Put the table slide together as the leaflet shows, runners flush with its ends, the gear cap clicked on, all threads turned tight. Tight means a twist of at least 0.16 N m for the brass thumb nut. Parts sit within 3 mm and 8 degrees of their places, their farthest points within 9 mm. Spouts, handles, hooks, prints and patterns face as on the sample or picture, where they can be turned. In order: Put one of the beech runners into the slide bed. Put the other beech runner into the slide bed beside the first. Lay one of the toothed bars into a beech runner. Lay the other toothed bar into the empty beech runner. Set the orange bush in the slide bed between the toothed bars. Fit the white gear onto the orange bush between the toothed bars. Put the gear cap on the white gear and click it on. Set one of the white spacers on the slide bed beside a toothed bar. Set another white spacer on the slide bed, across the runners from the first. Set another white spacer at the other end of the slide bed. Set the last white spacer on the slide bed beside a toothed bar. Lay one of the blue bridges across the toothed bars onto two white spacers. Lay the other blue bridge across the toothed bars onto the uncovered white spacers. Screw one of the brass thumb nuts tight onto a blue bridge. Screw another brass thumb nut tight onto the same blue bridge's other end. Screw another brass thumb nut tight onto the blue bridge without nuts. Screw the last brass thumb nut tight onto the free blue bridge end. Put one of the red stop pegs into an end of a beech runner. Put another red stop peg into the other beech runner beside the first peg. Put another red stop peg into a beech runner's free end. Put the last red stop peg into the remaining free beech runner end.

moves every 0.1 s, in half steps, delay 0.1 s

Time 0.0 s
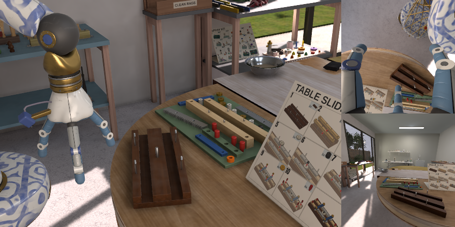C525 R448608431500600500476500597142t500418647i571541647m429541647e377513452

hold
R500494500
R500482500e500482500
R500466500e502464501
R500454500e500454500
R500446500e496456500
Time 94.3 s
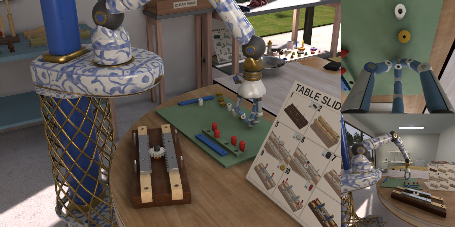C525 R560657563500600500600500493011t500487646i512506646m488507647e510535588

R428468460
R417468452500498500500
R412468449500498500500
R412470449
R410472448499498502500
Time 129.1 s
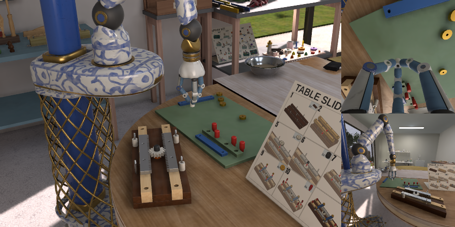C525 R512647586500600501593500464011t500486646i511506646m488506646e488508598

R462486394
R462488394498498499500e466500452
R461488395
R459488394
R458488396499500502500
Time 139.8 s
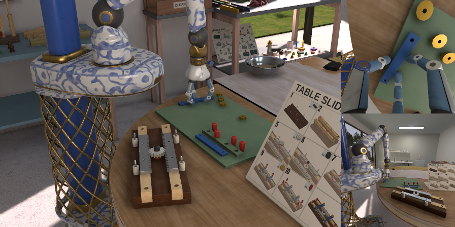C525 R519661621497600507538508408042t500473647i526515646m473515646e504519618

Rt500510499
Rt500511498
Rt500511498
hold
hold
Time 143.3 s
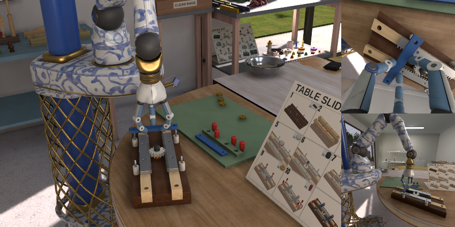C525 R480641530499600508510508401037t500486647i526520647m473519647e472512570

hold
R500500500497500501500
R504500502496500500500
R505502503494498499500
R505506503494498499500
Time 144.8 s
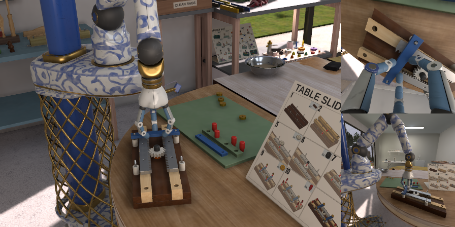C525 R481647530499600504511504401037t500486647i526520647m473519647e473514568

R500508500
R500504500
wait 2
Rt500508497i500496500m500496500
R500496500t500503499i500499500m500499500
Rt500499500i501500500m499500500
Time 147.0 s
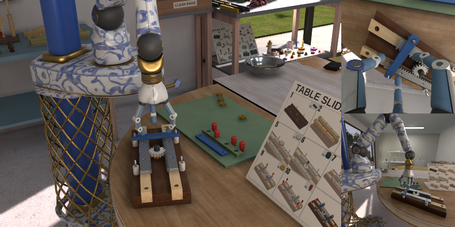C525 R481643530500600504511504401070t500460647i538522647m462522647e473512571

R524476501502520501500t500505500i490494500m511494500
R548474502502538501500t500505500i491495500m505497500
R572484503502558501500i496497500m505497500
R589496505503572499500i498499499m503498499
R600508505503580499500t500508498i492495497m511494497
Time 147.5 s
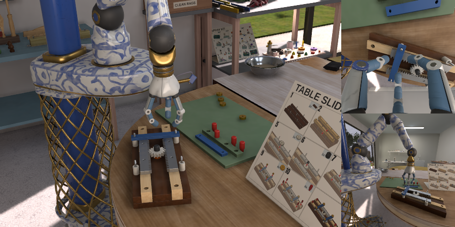C525 R493638530501600505478505403047t500469647i527516647m472516647e478511576

R600516505501582498500t500501500i499499500m501499500
R597528506501580498500t500499500
R589540506501574498500t500496501
R572550505501558498500
R548556502499540497500m499501500
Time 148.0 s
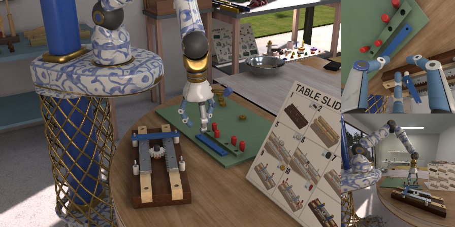C525 R518644531505600505421507439043t500470646i526515646m474515647e494521580

R524550501499522497500
R508536502499510497500
R502518501
hold
hold
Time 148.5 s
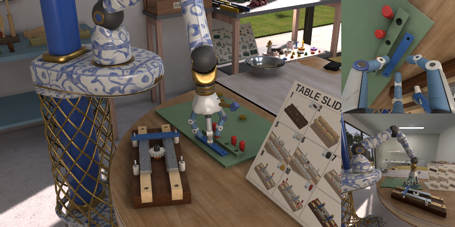C525 R523654532507600504413508451044t500470647i526515646m474515647e500529578

hold
R503510499
R504524500
R504528500
R502524501
R500520500
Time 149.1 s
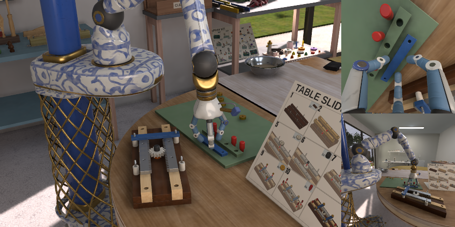C525 R524658532507600504413508451044t500470647i526515646m474515647e502532577

R498516499
hold
hold
R498506499t500499502
R498498499
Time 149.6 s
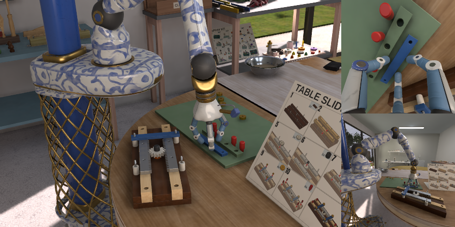C525 R524659532509600504414510451044t500470646i526515646m474515647e501533575

hold
R500500500t500499501
hold
hold
R497500501t500499500
R493498501
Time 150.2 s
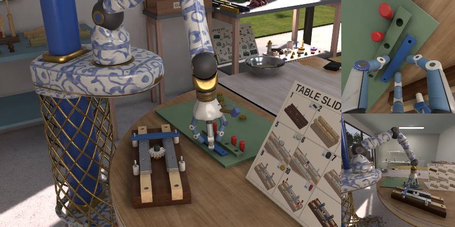C525 R524658532507600504413508451044t500470647i526515646m474515647e501532576

R490500502
R490502502
R490504502t500501499
R493506501
R495506497
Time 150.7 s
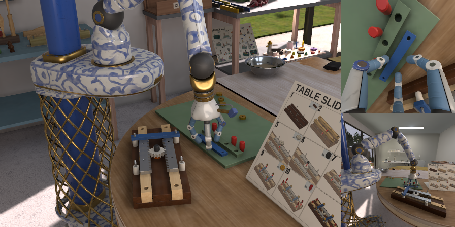C525 R521659532507600504413508451045t500469647i526515646m474515647e501532576

R495504497
R493502496
R493500496
R493500496
hold
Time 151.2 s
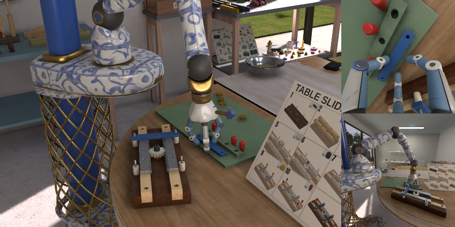C525 R520660531507600504413508451044t500470646i526515646m474515647e500532575

hold
Rt500500501
hold
R502500501
R505502503
R509504504t500499500
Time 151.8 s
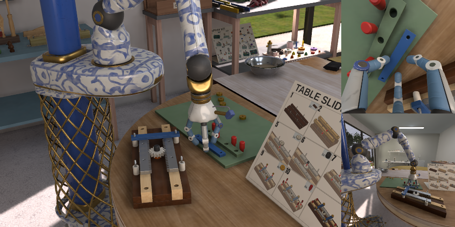C525 R520660531507600504413508451044t500470647i526515646m474515647e500532575

R505504503
R502504501
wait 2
Rt500508500
Rt500507501
Rt500508501
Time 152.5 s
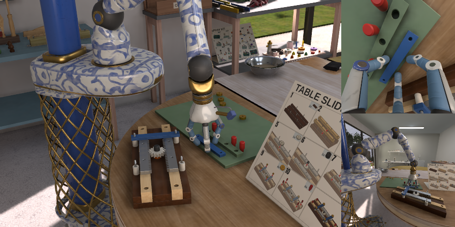C525 R521661532507600504413508451044t500471647i526514646m474515646e501533575

Rt500509499
Rt500511498
Rt500511498
hold
hold
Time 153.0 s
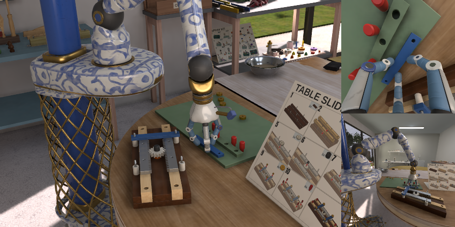C525 R521660532507600504413508451037t500482648i526516646m474516646e501533575

hold
R499492497
R499476497500498500500
R495450493500494500500
R487430485500488500500t500508497
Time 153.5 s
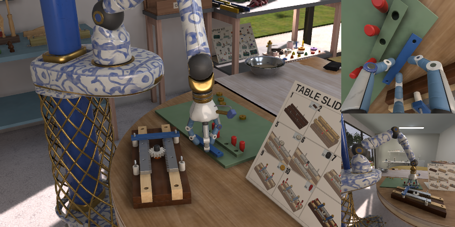C525 R521658531507600504414508450038t500483648i526518647m474518647e500531576

R472422466500474500500t500510497
R458426450500460500500t500510496
R445442432500448500500e461482471
R436462423502442501500i500495499m500495499
R430480416502438501500
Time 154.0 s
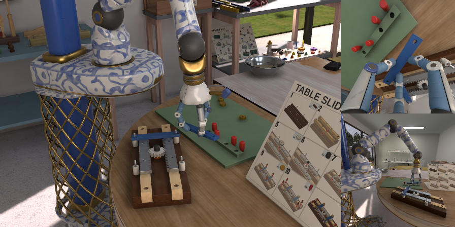C525 R512641522506600505430508429037t500485648i526519647m473519647e491522575

R429490415500436500500
R429498415500434500500
R431502419500436500500
R437508424498442499500
R446512435498450499500
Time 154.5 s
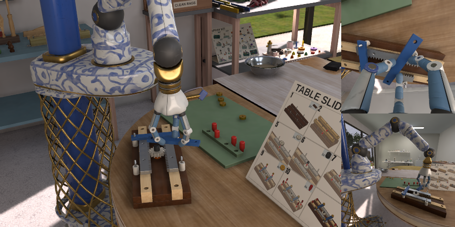C525 R493638500501600508480508402037t500485648i526519646m473519647e480527559

R463514457498464499500
R480514477500480500500
R491508491
R497504496
hold
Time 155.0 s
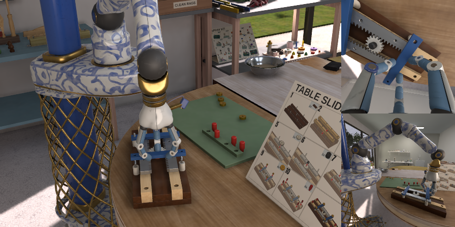C525 R484641490499600508508508401037t500485648i526519646m473519647e475534552

R502500501498500499500
hold
hold
hold
R499500502
R496502503
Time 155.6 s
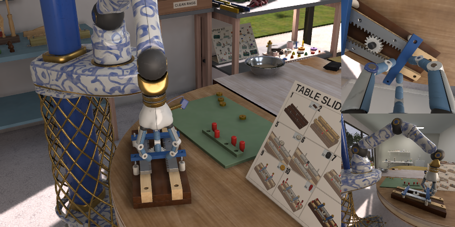C525 R485641490500600507508507401037t500485648i526519646m473519647e475533552

R496506503
R499508502
R500510500
R500510500
R500510500
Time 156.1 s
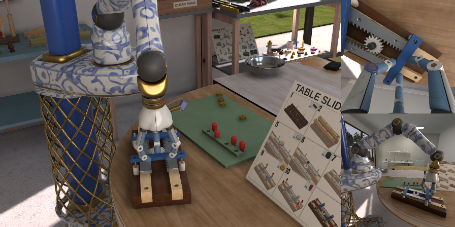C525 R484643490500600507508507401037t500485648i526519646m473519647e475534551

R500508500
R500508500
R500508500
R500510500
R500510500
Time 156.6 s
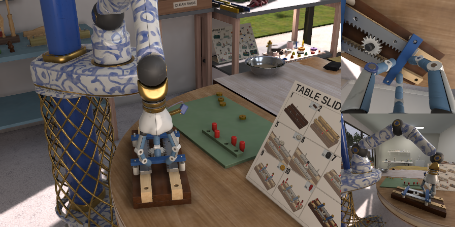C525 R484646490500600508508508401037t500485648i526519646m473519646e475535551

R500510500
R500508500
hold
hold
R500500500
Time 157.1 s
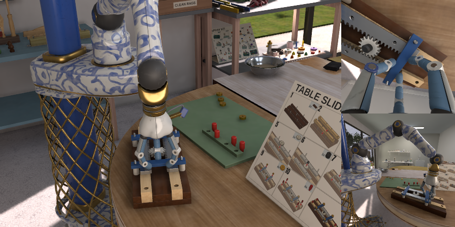C525 R484648490500600507508507401037t500485648i526519646m474519646e475537550

hold
Rt500506497i500496499m500496499
R500498500t500502499i500499500m500499500
R500496500t500499500i501500500m499500500
Rt500499500i501501500m499501500
Rt500498500i502501500m498501500
Ri503501500m497501500
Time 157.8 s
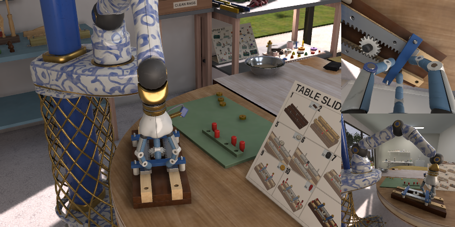C525 R484647490500600507508507401040t500483648i527520646m473520646e475537550

R499498502t500494499i506502500m494502500
R499492502t500484499i511504500m489504500
R500484500t500477499i514505500m486505500
R500478500t500481499
R500476500i506502500m494501500
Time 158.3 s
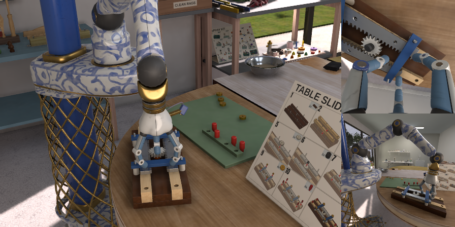C525 R484645490500600507508507401073t500461647i541524647m459525647e475535551

R500484500i501500500m499499500
Ri498498500m502498500
Ri497498500m503498500
Ri496497500m504498500
Ri496497500m504498500
